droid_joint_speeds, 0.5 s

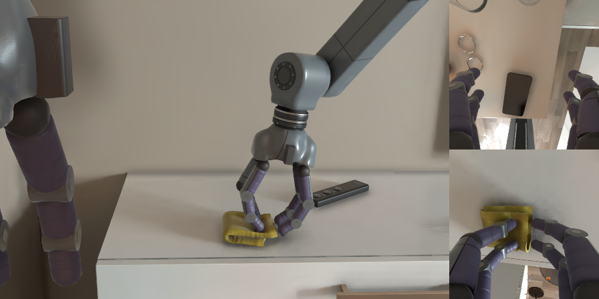R joints 1 125 -62 95 -25 36 -53, 380 -704 30, 15 3 -99, -99 -1 -15, 26, tips 22 -22 175, 22 22 176, -22 22 176, -22 -22 176. L joints 102 24 -89 77 -81 98 -36, 617 -13 276, 0 0 -100, 0 -100 0, 151, tips 22 88 176, 22 -88 176, -22 -88 176, -22 88 176. Torso joints 560. Camera 513 212 444, -5 -95 -29, -100 5 1

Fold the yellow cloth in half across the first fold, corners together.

[0.07, -0.02, -0.05, 0.02, 0.02, -0.04, -0.04, 0.90, 0.000, 0.011, 0.000, 0.000, -0.014, 0.000, 0.000, -0.012, 0.000, 0.000, 0.012, 0.000, 0.00, 0.00, 0.00, 0.00, 0.00, 0.00, 0.00, 0.00, 0.000, 0.000, 0.000, 0.000, 0.000, 0.000, 0.000, 0.000, 0.000, 0.000, 0.000, 0.000, 0.000]
